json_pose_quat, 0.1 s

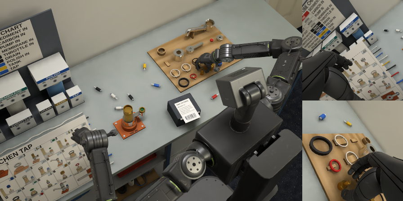R 492 -319 47, 0 0 -100, 95 30 0, 30, tips 12 18 104, 19 61 105, 5 61 105, -8 34 55, -18 33 50. L 394 410 301, 0 0 -100, -100 0 0, 81, tips 13 10 103, 18 -89 104, 3 -90 105, -11 -90 102, -24 -88 86. Base. Camera -259 667 1597, 42 -36 -83, -65 -76 1
{"right": {"position": [0.492, -0.319, 0.047], "rotation": [0.003, -0.591, -0.806, -0.001], "gripper": 0.030, "thumb": [0.012, 0.018, 0.104], "index": [0.019, 0.061, 0.105], "middle": [0.005, 0.061, 0.105], "ring": [-0.008, 0.034, 0.055], "little": [-0.018, 0.033, 0.050]}, "left": {"position": [0.394, 0.410, 0.301], "rotation": [0.001, 0.707, -0.707, 0.000], "gripper": 0.081, "thumb": [0.013, 0.010, 0.103], "index": [0.018, -0.089, 0.104], "middle": [0.003, -0.090, 0.105], "ring": [-0.011, -0.090, 0.102], "little": [-0.024, -0.088, 0.086]}, "base": [0.000, 0.000, 0.000]}

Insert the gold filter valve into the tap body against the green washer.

{"right": {"position": [0.492, -0.318, 0.029], "rotation": [0.002, -0.591, -0.807, -0.001], "gripper": 0.027, "thumb": [0.012, 0.020, 0.104], "index": [0.019, 0.058, 0.105], "middle": [0.005, 0.058, 0.105]}}
